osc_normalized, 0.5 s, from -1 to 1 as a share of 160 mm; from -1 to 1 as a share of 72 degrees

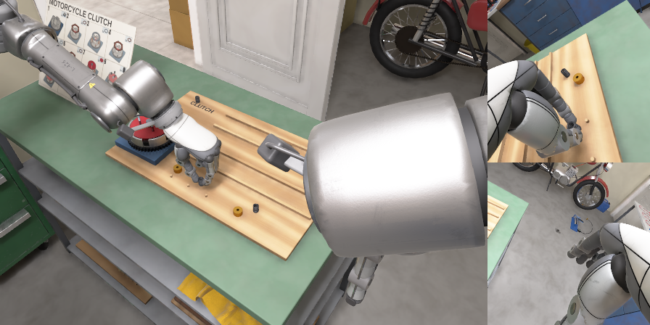R 535 -318 304, 0 0 -100, 100 0 0, 104, tips 9 -10 133, 25 112 135, 7 113 135, -11 113 131. L 568 102 51, 1 1 -100, -49 87 0, 1, tips 16 -37 134, 17 -61 135, 7 -48 69, -11 -45 61. Camera 283 -392 659, 45 55 -71, 76 -65 -2

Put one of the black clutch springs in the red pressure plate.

[0.000, 0.000, 0.000, 0.000, 0.000, 0.000, -1.00, 0.000, 0.000, 0.000, 0.000, 0.000, 0.000, 0.000, 0.000, 0.000, 0.000, 0.000, 0.000, 0.075, 0.588, 0.297, -0.003, 0.000, -0.079, 1.00, 0.000, 0.000, 0.000, 0.000, 0.000, 0.000, 0.001, -0.007, -0.010, 0.000, -0.008, -0.001]
